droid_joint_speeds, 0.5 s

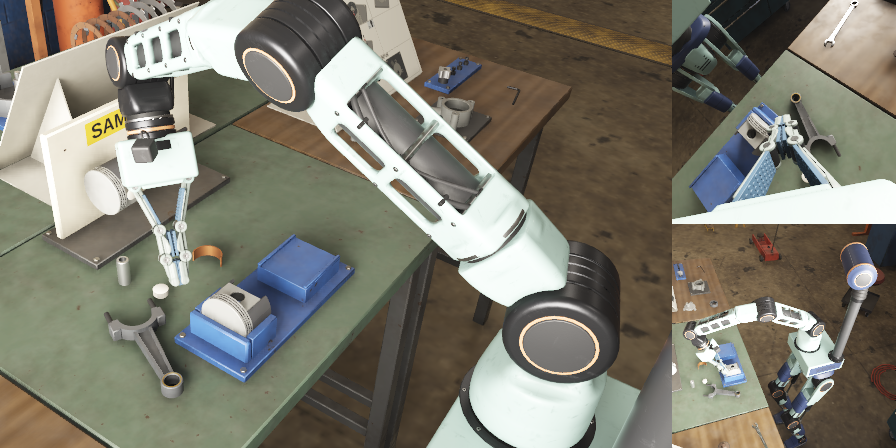R joints -13 51 -30 75 33 92 15, 508 29 140, -44 28 -86, 59 80 -4, 0. Torso joints 401. Base. Camera -18 589 788, 38 -71 -59, -85 -52 9

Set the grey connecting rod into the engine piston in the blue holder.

[0.17, 0.60, 0.19, -0.90, 0.02, 0.30, -0.01, 0.74, 0.000, 0.000, 0.000, 0.000]
